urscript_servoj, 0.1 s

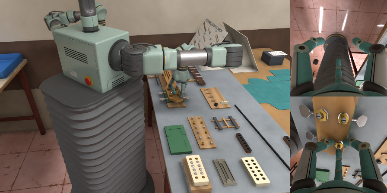R joints 91 48 -108 124 -124 87 -62, 393 -209 54, -2 3 -100, 39 -92 -4, 27, tips 0 -22 146, 19 11 146, -19 11 146. L joints 87 74 -76 122 -128 123 -4, 380 372 188, 0 -1 -100, 98 -18 0, 80, tips 0 48 147, 42 -24 146, -41 -24 146. Torso joints 370. Base. Camera -516 -736 709, 64 54 -55, 64 -77 -2
servoj([1.5838, 0.8463, -1.8915, 2.1645, -2.1589, 1.5214, -1.0796]) # right
rq_move(206) # right
set_thumb([0.000, -0.022, 0.146]) # right
set_index([0.019, 0.011, 0.146]) # right
set_middle([-0.019, 0.011, 0.146]) # right
servoj([1.5253, 1.2846, -1.3314, 2.1272, -2.2254, 2.1523, -0.0776]) # left
rq_move(111) # left
set_thumb([0.000, 0.048, 0.147]) # left
set_index([0.042, -0.024, 0.146]) # left
set_middle([-0.041, -0.024, 0.146]) # left
set_torso([0.370])
set_base([0.000, 0.000, 0.0000])

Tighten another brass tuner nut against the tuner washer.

servoj([1.5823, 0.8455, -1.8939, 2.1640, -2.1637, 1.5194, -1.0799]) # right
set_index([0.019, 0.010, 0.147]) # right
set_middle([-0.042, -0.024, 0.146]) # left
set_base([0.000, 0.000, 0.0002])
